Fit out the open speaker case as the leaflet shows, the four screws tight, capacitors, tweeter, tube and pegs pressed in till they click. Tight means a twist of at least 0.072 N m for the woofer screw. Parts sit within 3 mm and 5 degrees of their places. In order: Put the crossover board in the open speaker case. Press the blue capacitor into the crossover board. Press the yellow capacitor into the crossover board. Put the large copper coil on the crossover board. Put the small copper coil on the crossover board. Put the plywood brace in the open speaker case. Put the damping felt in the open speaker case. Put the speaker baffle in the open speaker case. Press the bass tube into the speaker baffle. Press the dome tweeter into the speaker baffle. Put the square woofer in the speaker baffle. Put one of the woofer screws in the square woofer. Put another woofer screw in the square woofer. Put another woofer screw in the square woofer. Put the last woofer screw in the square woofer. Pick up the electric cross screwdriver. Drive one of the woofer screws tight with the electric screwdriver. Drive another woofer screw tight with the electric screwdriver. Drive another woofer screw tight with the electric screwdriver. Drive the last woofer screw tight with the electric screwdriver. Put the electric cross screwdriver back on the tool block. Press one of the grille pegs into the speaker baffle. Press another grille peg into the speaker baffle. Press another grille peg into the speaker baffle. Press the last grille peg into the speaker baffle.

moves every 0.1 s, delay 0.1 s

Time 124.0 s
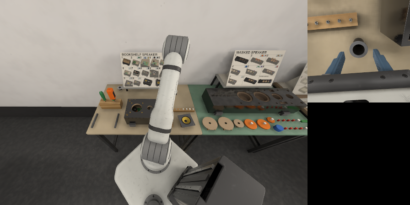C551 R535681404499600500400499501064e522545353 E455551

hold
hold
hold
R501506500
R501512500
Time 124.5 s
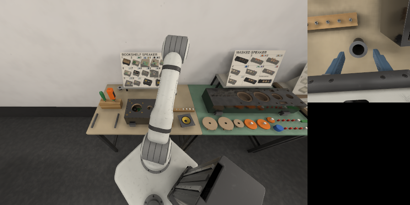C551 R534681404500600500400500501064e522546354 E455551

R501515500
R500512500
R500507499
hold
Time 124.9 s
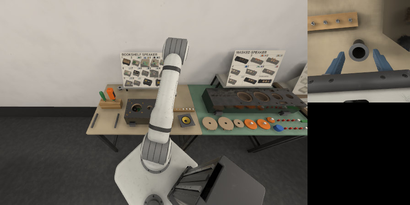C551 R535687404500600500400500501064e523549356 E455551

R500500500
R500500500500500500460
R500500500500500500460
R500500500500500500460
R500500500500500500460
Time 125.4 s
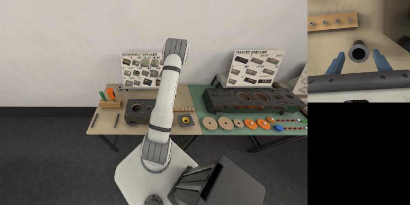C551 R535687404500600500400500501056e523549356 E455551

R500500500500500500460
R500500500500500500490
R500500500500500500490
R500500500500500500490
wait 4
R500490500500502500500
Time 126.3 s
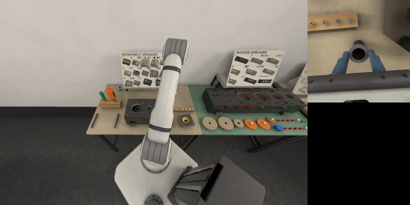C551 R535687404500600500400500501045e523549356 E455551

R500479500500504500500
R499467499500510500500
R499461498500516500500
R498459497500519500500
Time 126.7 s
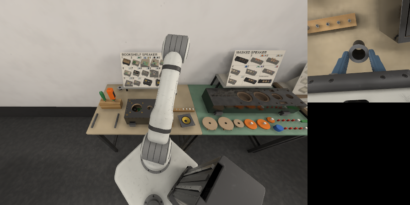C551 R534676404500600500401500514045e521542350 E455551

R496461495500520500500
R494465493500520501500
R492468491500520501500
R491472488500519500500
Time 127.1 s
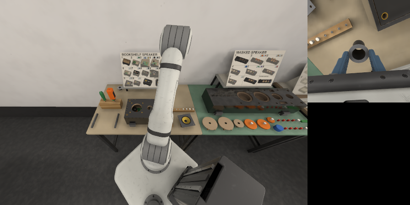C551 R532661401500600500409500541045e518533340 E455551

R489475486500519500500
R486479484500520500500
R485483482500520501500
R483487480499520501500
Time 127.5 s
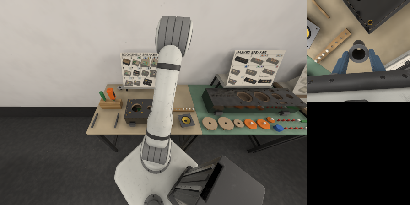C551 R527652395500600501423500564045e514526331 E455551

R481490477499519501500
R477493473500518500500
R473495469500517500500
R472497466500517500500
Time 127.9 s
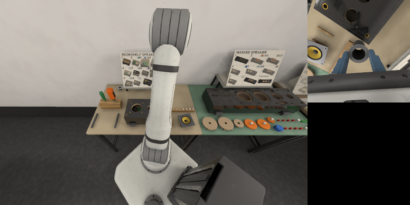C551 R518649385500600500442500582045e509521322 E455551

R473499467500518501500
R477502473500519501500
R483505481499519501500
R491510490499516500500
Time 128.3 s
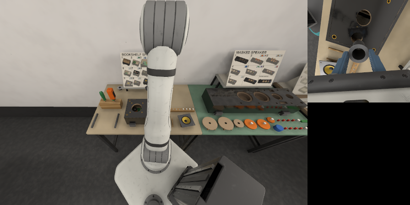C551 R509650374500600500465500594045e505518316 E455551

R496512495500511500500
R499509498
hold
hold
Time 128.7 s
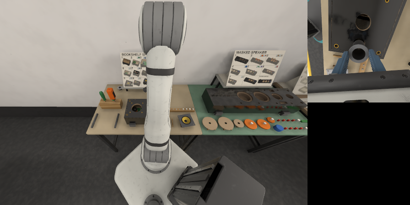C551 R508653372500600500475500597045e505519317 E455551

hold
hold
hold
R500500501500501500500
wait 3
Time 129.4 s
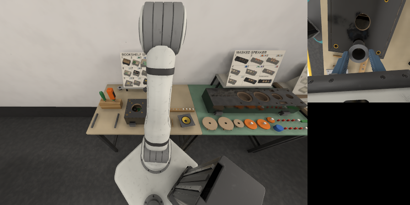C551 R508653372500600500475500597045e505519318 E455551

R499505500
R499510501
R499515501
R499517500
R500521500
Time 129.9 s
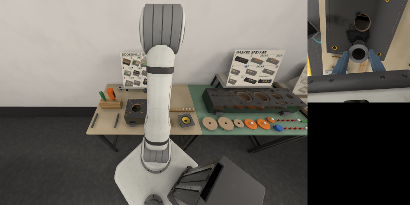C551 R508658373500600500475500597045e505521323 E455551

R500524500
R500524500
R500521500
R500517500
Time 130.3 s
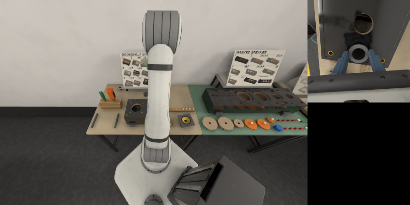C551 R508667372500600500475500597045e505525331 E455551

R500514500
R500510500
R500508500
R500502500
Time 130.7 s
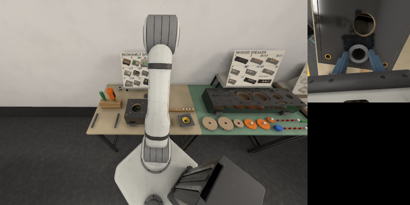C551 R508669373500600500475500597045e506526334 E455551

R500497500
R500495500
hold
hold
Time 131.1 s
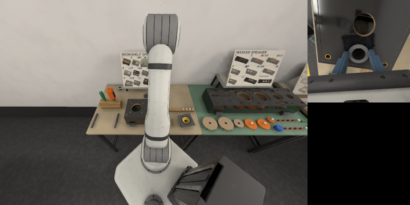C551 R508668372501600500475500597045e505526332 E455551

hold
R499500501
R499502500500500501515
R500502500
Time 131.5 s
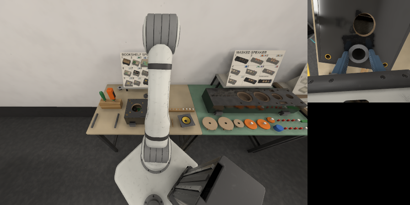C551 R507669373500600500475500597049e505526332 E455551

R500501500
hold
hold
hold
R500491500
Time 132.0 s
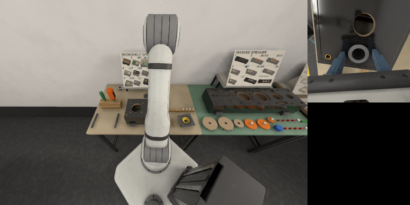C551 R507669373500600500475500597060e506526333 E455551

R500481500
R500475500
R500478499
R500486500
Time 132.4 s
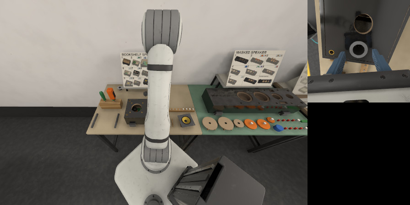C551 R507661373500600500475500597060e505522325 E455551

hold
hold
hold
B503500500
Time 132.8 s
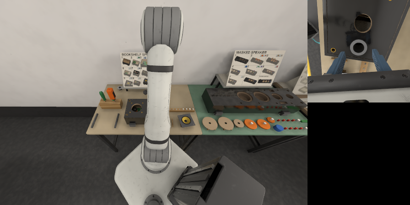C551 R507660373500600500475500597060e505521324 E455551

B512500500
B524500500
B534500500
B538500500
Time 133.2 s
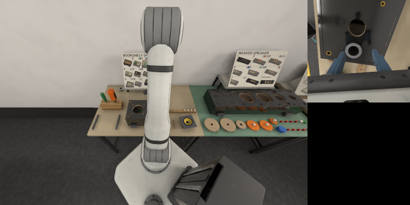C551 R507660373500600500475500597060e505521324 E455551

B536500500
B529500499
B517500499
hold
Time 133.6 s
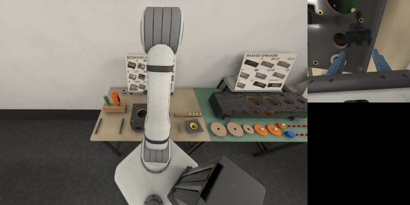C551 R508660372500600500475500597060e506521323 E455551

R502499498
hold
hold
R492495502500500500514 B500500500
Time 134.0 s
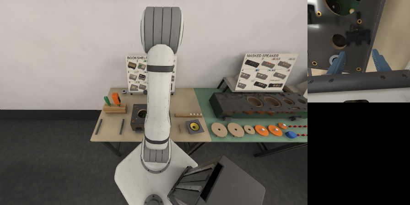C551 R508660372500600500475500597060e505521324 E455551

R482490503
R466490507
R454493510
R446495512
